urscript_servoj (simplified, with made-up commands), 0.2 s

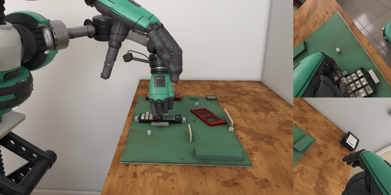R joints 6 121 34 119 102 -66 46, 496 -249 256, 0 0 -100, 100 0 0, 96, tips 15 -12 123, 21 106 124, 4 106 125, -13 107 122, -28 104 102. L joints 114 47 -103 101 109 -63 -39, 512 123 28, 0 24 -97, -5 97 24, 2, tips 18 -34 106, 18 -57 108, 6 -43 66, -10 -41 60, -21 -40 55. Torso joints 149. Base. Camera 540 -726 365, -6 95 -31, 100 7 0
right: servoj([0.0993, 2.1140, 0.5877, 2.0693, 1.7794, -1.1520, 0.8084])
right: rq_move(0)
right: set_thumb([0.015, -0.012, 0.123])
right: set_index([0.021, 0.106, 0.124])
right: set_middle([0.004, 0.106, 0.125])
right: set_ring([-0.013, 0.107, 0.122])
right: set_little([-0.028, 0.104, 0.102])
left: servoj([1.9869, 0.8283, -1.8052, 1.7583, 1.8990, -1.1072, -0.6859])
left: rq_move(250)
left: set_thumb([0.018, -0.034, 0.106])
left: set_index([0.018, -0.057, 0.108])
left: set_middle([0.006, -0.043, 0.066])
left: set_ring([-0.010, -0.041, 0.060])
left: set_little([-0.021, -0.040, 0.055])
set_torso([0.149])
set_base([0.000, 0.000, 0.0000])

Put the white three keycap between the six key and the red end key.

left: servoj([1.9677, 0.8241, -1.7916, 1.7368, 1.9258, -1.1154, -0.7426])
left: rq_move(255)
left: set_thumb([0.018, -0.036, 0.105])
left: set_index([0.019, -0.054, 0.107])
left: set_little([-0.021, -0.040, 0.054])
set_base([0.000, 0.000, -0.0002])
